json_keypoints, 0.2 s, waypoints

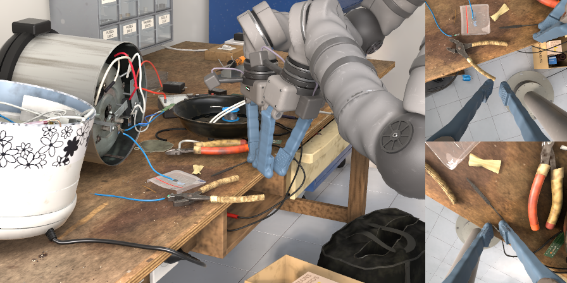R 423 -6 13, 0 0 -100, 57 -82 0, 13. L 360 158 63, 27 -9 -96, -61 -79 -9, 13. Camera 128 1241 479, 28 -90 -32, -95 -30 0
{"right": {"points": [423.2, -5.9, 133.4, 413.9, 7.7, 13.4, 432.7, -19.4, 13.4]}, "left": {"points": [327.7, 169.5, 178.1, 349.7, 145.4, 61.5, 369.7, 171.5, 64.5]}}

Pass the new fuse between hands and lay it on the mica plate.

{"right": {"points": [421.8, -6.0, 131.4, 415.6, 9.4, 11.4, 428.1, -21.2, 11.4]}, "left": {"points": [322.5, 166.8, 176.8, 351.9, 143.4, 61.6, 366.5, 173.0, 64.1]}}
